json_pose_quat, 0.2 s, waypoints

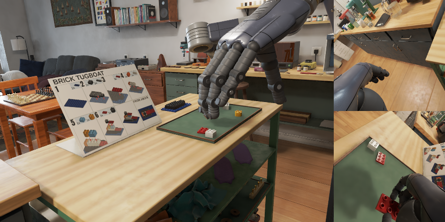R 256 -454 60, 0 0 -100, 83 56 0, 16, tips 17 26 107, 17 68 107, 6 45 63, -10 42 56, -22 42 51. L 535 284 296, 0 0 -100, -100 0 0, 96, tips 15 12 123, 21 -106 124, 4 -106 125, -13 -107 122, -28 -104 102. Base. Camera 731 606 396, -23 -93 -29, -96 26 -6
{"right": {"position": [0.256, -0.454, 0.060], "rotation": [0.001, 0.468, 0.884, 0.000], "gripper": 0.016, "thumb": [0.017, 0.026, 0.107], "index": [0.017, 0.068, 0.107], "middle": [0.006, 0.045, 0.063], "ring": [-0.010, 0.042, 0.056], "little": [-0.022, 0.042, 0.051]}, "left": {"position": [0.535, 0.284, 0.296], "rotation": [0.001, 0.707, -0.707, 0.000], "gripper": 0.096, "thumb": [0.015, 0.012, 0.123], "index": [0.021, -0.106, 0.124], "middle": [0.004, -0.106, 0.125], "ring": [-0.013, -0.107, 0.122], "little": [-0.028, -0.104, 0.102]}, "base": [0.000, 0.000, 0.000]}

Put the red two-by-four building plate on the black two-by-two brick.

{"right": {"position": [0.257, -0.461, 0.063], "rotation": [0.000, 0.480, 0.877, 0.000], "gripper": 0.001, "thumb": [0.017, 0.031, 0.104], "index": [0.018, 0.063, 0.105], "middle": [0.006, 0.044, 0.064], "ring": [-0.011, 0.043, 0.056], "little": [-0.021, 0.042, 0.052]}}
